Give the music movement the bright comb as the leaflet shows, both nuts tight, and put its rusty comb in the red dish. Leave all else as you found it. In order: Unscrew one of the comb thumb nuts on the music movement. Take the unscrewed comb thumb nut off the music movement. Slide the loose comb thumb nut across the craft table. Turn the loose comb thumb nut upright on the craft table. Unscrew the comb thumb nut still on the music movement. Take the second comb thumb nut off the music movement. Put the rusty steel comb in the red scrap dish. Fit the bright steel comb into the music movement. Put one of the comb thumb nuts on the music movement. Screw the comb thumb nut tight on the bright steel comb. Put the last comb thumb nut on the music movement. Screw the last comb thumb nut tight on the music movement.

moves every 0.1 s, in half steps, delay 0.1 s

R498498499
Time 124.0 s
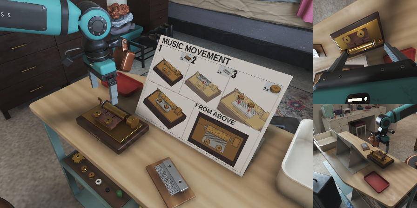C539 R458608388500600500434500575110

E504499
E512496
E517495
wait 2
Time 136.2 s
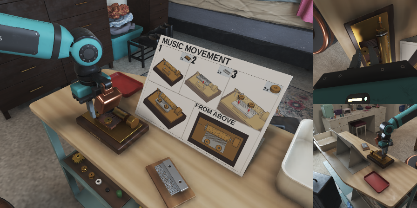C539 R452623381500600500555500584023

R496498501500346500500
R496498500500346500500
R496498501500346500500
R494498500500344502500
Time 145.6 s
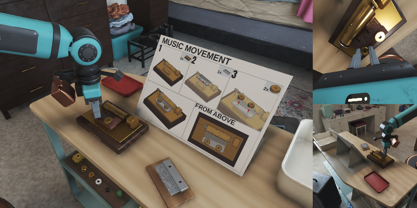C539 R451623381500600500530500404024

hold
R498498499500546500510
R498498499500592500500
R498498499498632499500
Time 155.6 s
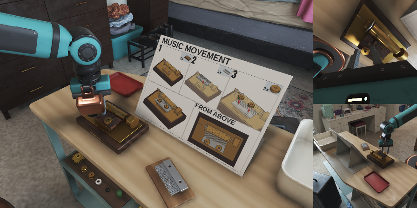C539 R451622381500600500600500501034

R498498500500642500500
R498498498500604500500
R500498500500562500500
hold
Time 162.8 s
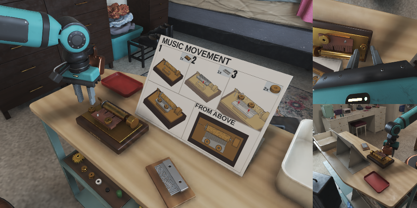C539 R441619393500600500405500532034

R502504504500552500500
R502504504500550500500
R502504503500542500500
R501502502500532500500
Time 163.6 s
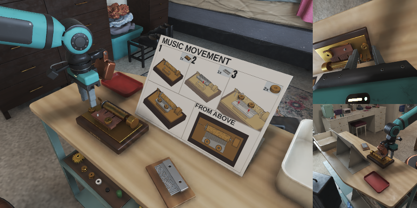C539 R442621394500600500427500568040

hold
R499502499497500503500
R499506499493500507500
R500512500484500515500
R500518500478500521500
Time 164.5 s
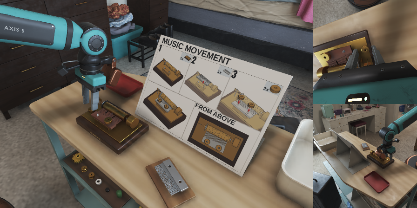C539 R442625393484597484427500569040

R499520499481500518500
R499516499487500512500
hold
hold
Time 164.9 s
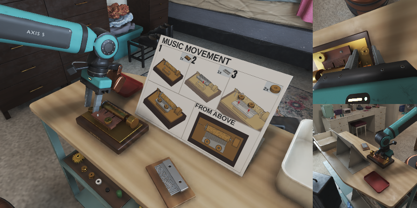C539 R442629394475593474427500569040

R499502499
hold
R500500500500500500460
hold
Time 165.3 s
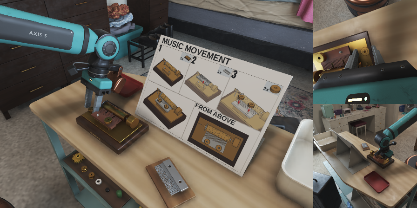C539 R442629393474593473427500569040

hold
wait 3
R496490501503502497500
R493486504507504493500
R484486509516508485500
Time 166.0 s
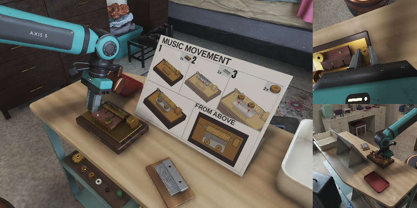C539 R442629394474593473427500569024

R478492515523512478500
R474494520529514469500
R473496521531516466500
R471496522532518464500
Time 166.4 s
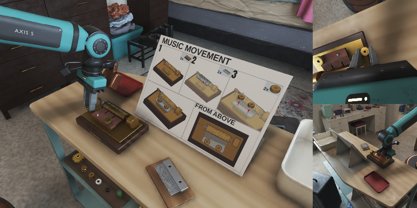C539 R440628396483597483431500573024

R471498523532518465500
R472498523531518464500
R471498523530516463500
R471498523528516461500
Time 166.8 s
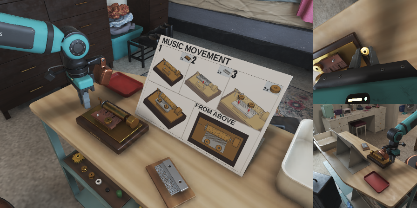C539 R435628400503600503439500579024

R470498523527518460500
R472498522526518460500
R473498523525518459500
R472498522524518458500
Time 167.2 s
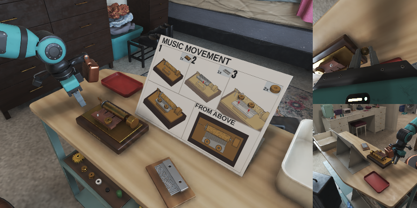C539 R431628403525596515447500585024

R472498523525516459500
R471498523523516460500
R472498523522516459500
R472498524521516459500
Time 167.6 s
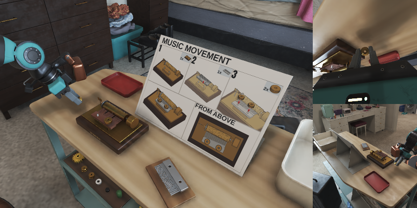C539 R427629407547585523456501590024

R471498524520516458500
R470498524520516456500
R472502525518516458500
R479522522515512463500
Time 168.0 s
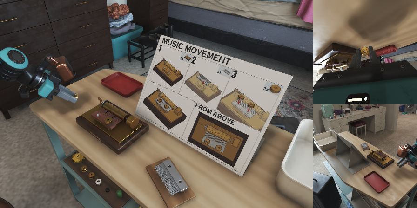C539 R423629410567570525464501593024

R484542515512510473500
R490550509
R494542504
R498526499
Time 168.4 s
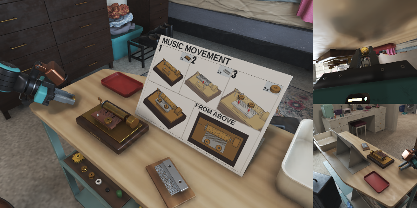C539 R420634413577558525469500595024

hold
hold
R499500497500500500516
hold
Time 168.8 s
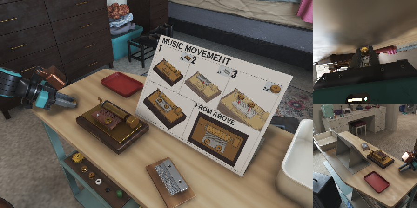C539 R420638413578557525469500595024

hold
hold
hold
hold
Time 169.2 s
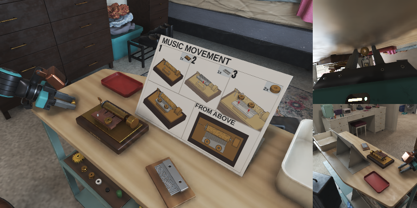C539 R420638413578557525469500595040

hold
hold
R501498498
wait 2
R501498498498500506500
R501498498496500511500
R501496498493502523500
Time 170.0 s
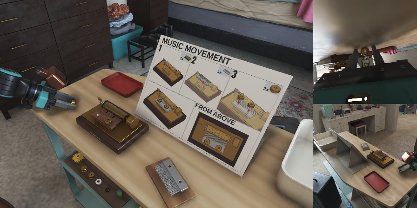C539 R420638413578558525469500595040

R501496498490502532500
R501496498487502540500
R500496500486500544500
R499496502486500546500
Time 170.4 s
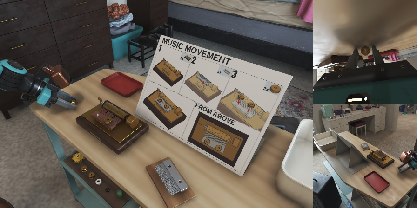C539 R421638413567572520471500596040

R499496502488500546500
R498496501488502546500
R498496499488502547500
R496496499486500548500
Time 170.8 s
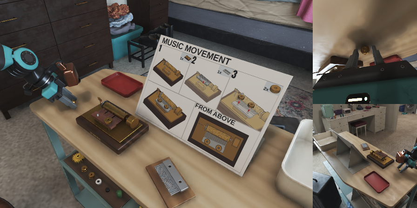C539 R421638413550585515471500596040

R498496499486500548500
R498498501486500548500
R498496499486502546500
R498496499488502547500
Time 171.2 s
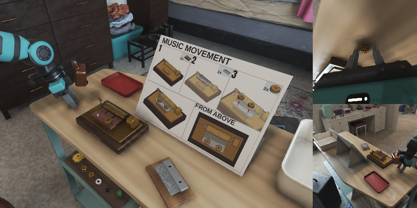C539 R421637413523597507472500596040

R498494499488502547500
R498496499488502549500
R498496499486500548500
R499496498487500544500
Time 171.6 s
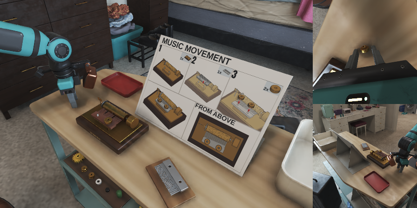C539 R420637413502600501473500596040

R499496498489500538500
R499500498492502529500
R499506498495502519500
R499506498497500512500
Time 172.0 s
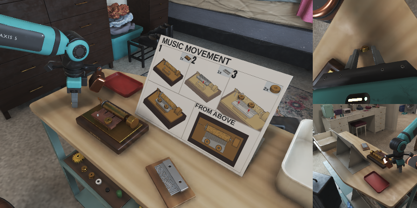C539 R420637413478597494473500596040

hold
R498502499
hold
hold
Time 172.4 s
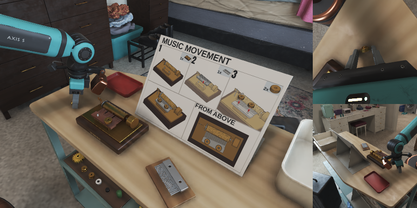C539 R420638413475597493473500596040

R498498499500500500461
hold
hold
hold
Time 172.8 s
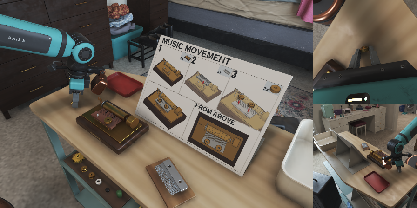C539 R420638413475597493473500596024

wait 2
R501496498502500494500
R501496498504500487500
R501496498507500475500
R500496500510500465500
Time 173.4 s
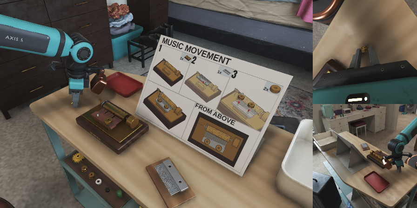C539 R420638413478597494473500596023

R500496500511500460500
R500496500512500456500
R500496500513500454500
R501496498513500454500
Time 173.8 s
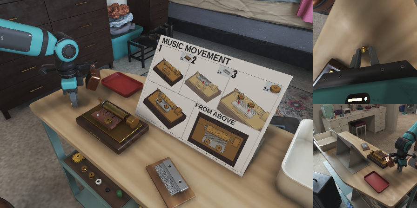C539 R420638413499600500473500596023

R501496498513500452500
R501496498513500452500
R500494500513500452500
R498494499515500454500
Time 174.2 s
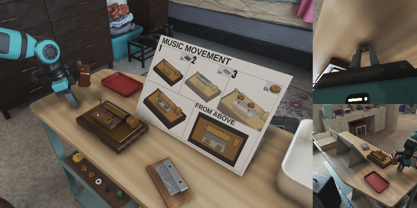C539 R421637413528596507473501596023

R498494499515500454500
R499494498515500454500
R498494499513500452500
R498494499513500452500
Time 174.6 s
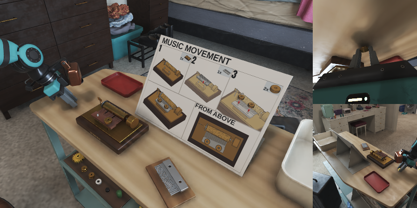C539 R421637413548587513474500597023

R498494499513500454500
R498494499514498454500
R498494501514498456500
R498494501513498460500
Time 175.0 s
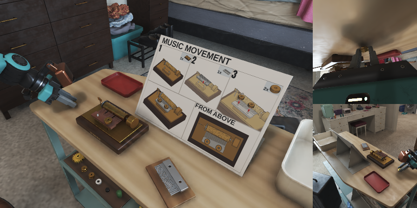C539 R421637413570569519474500596023

R498498501510498470500
R500504500505500481500
R500504500
R500502500502500494500
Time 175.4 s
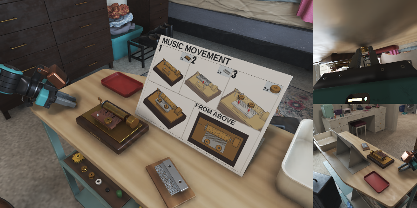C539 R421637413578558522473500596023

R498500499
R498500499500500500516
hold
hold
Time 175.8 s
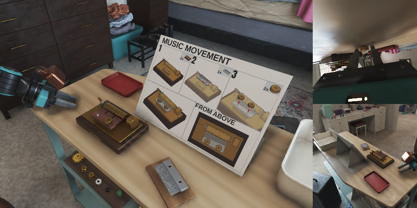C539 R421637413579557522473500596039

R501498498
hold
hold
hold
R499496498498500506500
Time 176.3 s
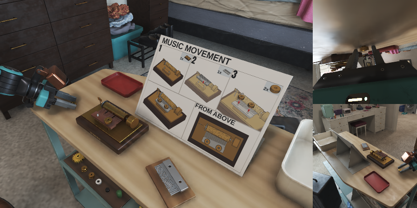C539 R421637413579557522473500596039

R499494498496500513500
R501492496493500527500
R501490498490500537500
R500488500488500544500
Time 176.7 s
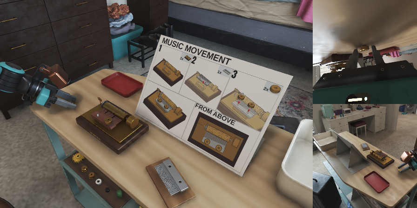C539 R421637413572567519474501596039

R498486499489500549500
R498486501488500551500
R498486499488500551500
R496488501487498550500
